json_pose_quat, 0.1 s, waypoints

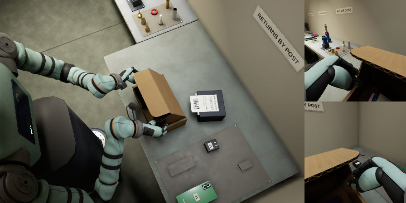R 531 -130 130, 58 42 -70, 59 -81 1, 1, tips 14 32 104, 18 49 107, 3 43 104. L 513 74 130, 64 -32 -70, -45 -89 0, 1, tips 13 -32 105, 19 -48 107, 4 -43 104. Base. Camera 426 -387 1019, 10 37 -92, 94 -33 -3
{"right": {"position": [0.531, -0.130, 0.130], "rotation": [0.117, -0.876, -0.287, -0.370], "gripper": 0.001, "thumb": [0.014, 0.032, 0.104], "index": [0.018, 0.049, 0.107], "middle": [0.003, 0.043, 0.104]}, "left": {"position": [0.513, 0.074, 0.130], "rotation": [0.087, 0.897, -0.212, 0.377], "gripper": 0.001, "thumb": [0.013, -0.032, 0.105], "index": [0.019, -0.048, 0.107], "middle": [0.004, -0.043, 0.104]}, "base": [0.000, 0.000, 0.000]}

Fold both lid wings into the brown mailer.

{"right": {"position": [0.524, -0.135, 0.101], "rotation": [0.121, -0.876, -0.292, -0.364], "gripper": 0.000, "thumb": [0.013, 0.041, 0.101], "index": [0.017, 0.039, 0.103], "middle": [0.003, 0.043, 0.103]}, "left": {"position": [0.504, 0.077, 0.101], "rotation": [0.092, 0.898, -0.217, 0.372], "gripper": 0.000, "thumb": [0.013, -0.042, 0.102], "index": [0.017, -0.036, 0.102]}, "base": [-0.001, 0.000, -0.001]}
